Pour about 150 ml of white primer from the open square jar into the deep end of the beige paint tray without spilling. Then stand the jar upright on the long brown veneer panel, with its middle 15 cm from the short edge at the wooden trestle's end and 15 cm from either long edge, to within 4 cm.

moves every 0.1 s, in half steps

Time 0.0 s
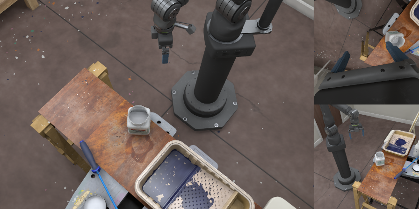C567 R506757412500600500509500400110

hold
R499502498499502498500
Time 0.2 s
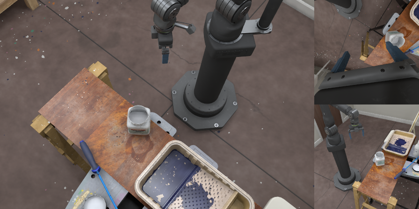C567 R506757412500600500509500400110

R498504497498504497500
R497508492494510494500
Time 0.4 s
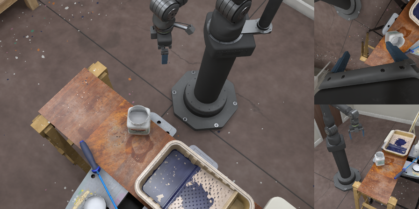C567 R506758411502600499506498400110

R495514489492516491500
R493520486488520489500
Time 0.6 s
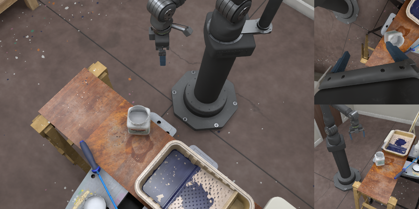C567 R505760410505600495499495400110

R491524482486524485500
R490526480485528484500
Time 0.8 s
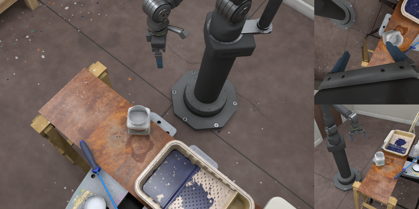C567 R504763408510599488489489401110

R489526479485530484500
R489526479482530483500
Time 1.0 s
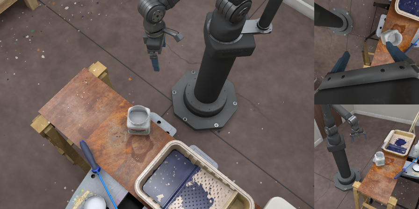C567 R503766406515597481477485404110

R487526477482530483500
R486526478484530482500
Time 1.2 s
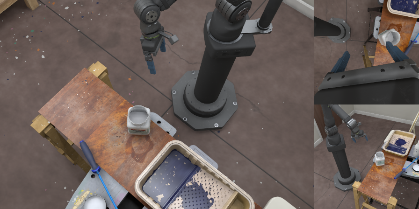C567 R502768403518594473465480408110

R489524479485528484500
R487524480483528485500
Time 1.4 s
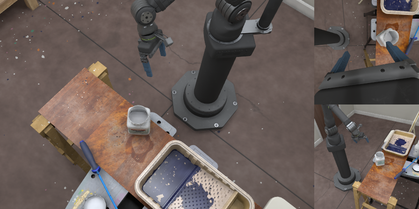C567 R501771401521591465454477414110

R489524479483528485500
R486526478484530482500
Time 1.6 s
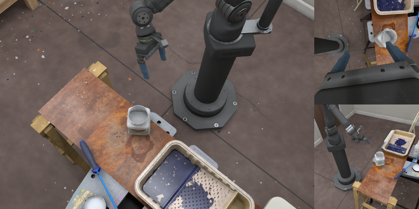C567 R499774398522587457443475421110

R486524478484530482500
R484524479483528485500
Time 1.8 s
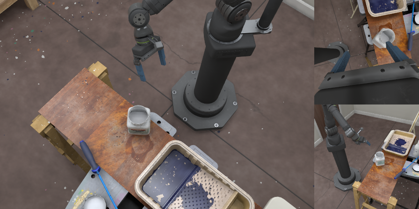C567 R497776396522583449434475430110

R486524478483528485500
R484524479484530482500
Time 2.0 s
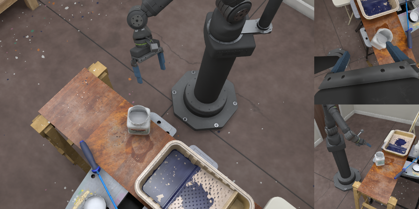C567 R496779394521578441425475439110

R485522481485530484500
R484524479483530485500
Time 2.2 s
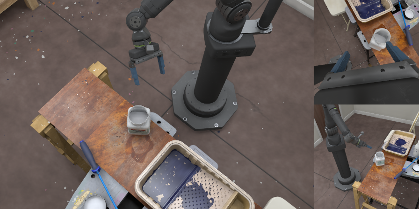C567 R494782392519573434417477450110

R484524479482530483500
R484524479484528482500
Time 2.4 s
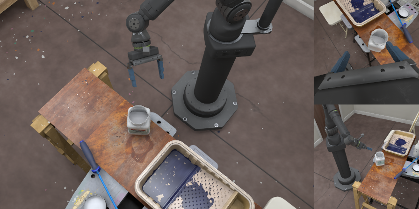C567 R493784390517569429412479458110

R484522479485528484500
R482522480483528485500
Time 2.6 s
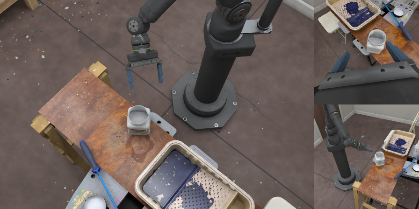C567 R490787387512562422405483472110

R481524482482530483500
R481522482485530484500
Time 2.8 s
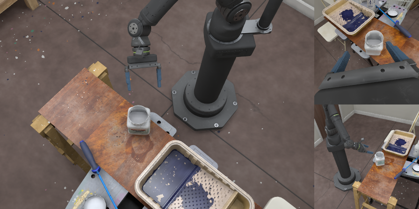C567 R488789385507556417402488484110

R484522482485528484500
R485522484486526485500
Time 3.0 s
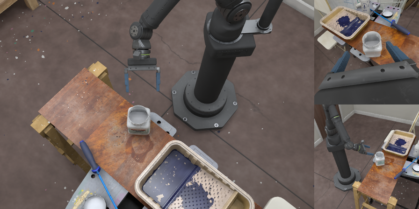C567 R487791383503552415401492492110

R487518487488522489500
R491512489490516492500
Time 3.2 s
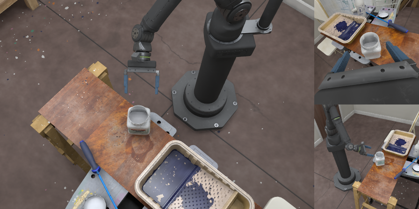C567 R485793382497548412400497501110

R493508493494510494500
R496504498498506497500
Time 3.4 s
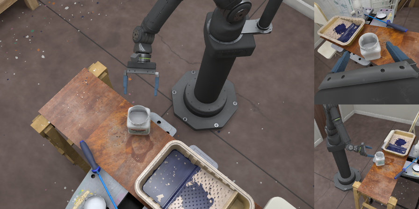C567 R484795381495546411400500506110

hold
R500500500
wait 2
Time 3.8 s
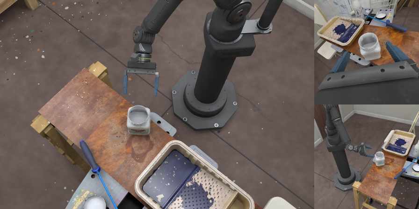C567 R484795381494546411400500507110

R499506496497500499500
R498516489494500499500
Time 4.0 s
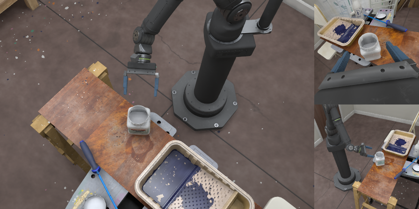C567 R484795381494545411400500507110

R499534479491498501500
R496554469487498502500
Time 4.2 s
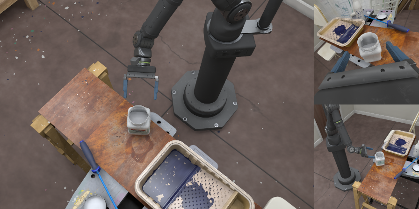C567 R484798379495542410400500506110

R495564460482498502500
R496566457481498500500
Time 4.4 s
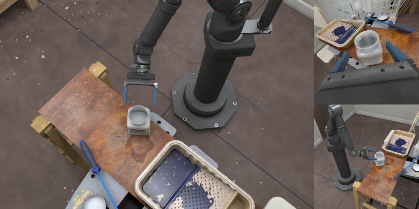C567 R483807373495535406400500505110

R495564453484500501500
R497556452488500500500
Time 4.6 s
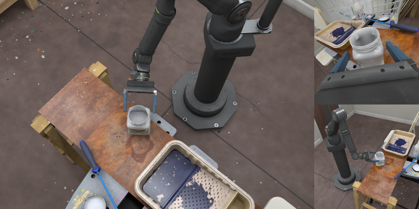C567 R483812369495531405400500505110

R498546453493500500500
R498534461494500499500
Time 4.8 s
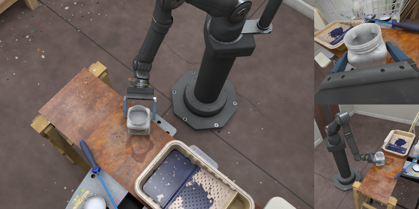C567 R482819363496527404400500505110

R499520469496500501500
R500510481
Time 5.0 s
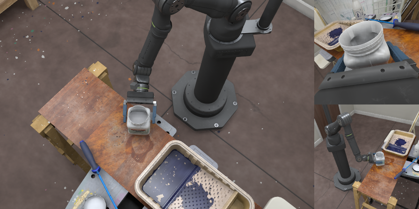C567 R482821360496526403400500504110

R499504491
hold
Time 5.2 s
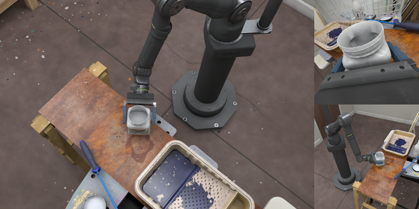C567 R482821359496526403400500505110

hold
R500500500500500500460
R500500500500500500460
R500500500500500500460
hold
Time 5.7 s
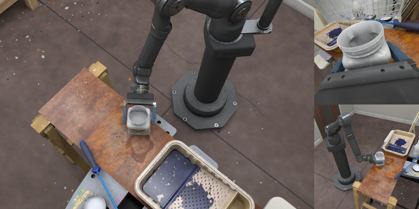C567 R482821359496526403400500505110

hold
R503500501500500500460
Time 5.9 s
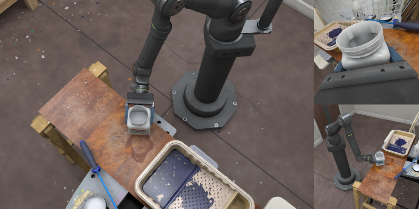C567 R482821359496526403400500505093

R500500500500500500490
R500500500500500500490
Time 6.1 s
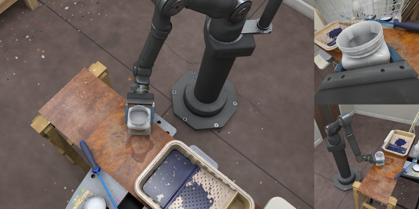C567 R482821359496526403400500505093

R500500500500500500490
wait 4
R502494499
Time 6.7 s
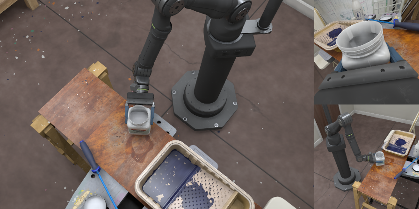C567 R482821359496526403400500505093

R505486497
R511470488501500497500
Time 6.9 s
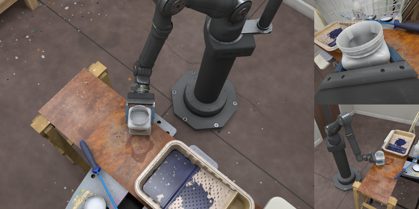C567 R483820359496526404400500505093

R518456481500498493500
R531440470501496490500
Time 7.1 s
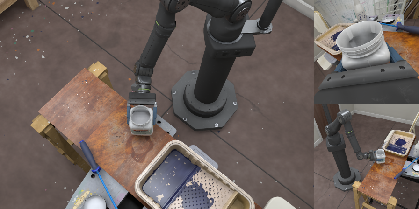C567 R486814356497527404400504504093

R543434460501496487500
R554434451501496483500
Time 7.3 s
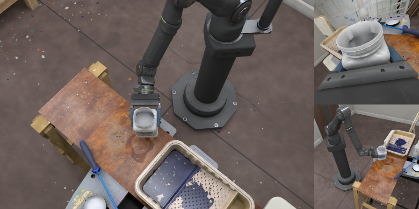C567 R491807351500527404400509502093

R559442445500496478500
R565456439501494476500
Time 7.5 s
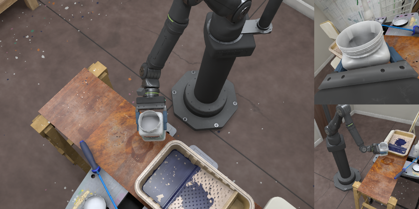C567 R498801344505527404402518501093

R570470435501492473500
R573484433499492469500
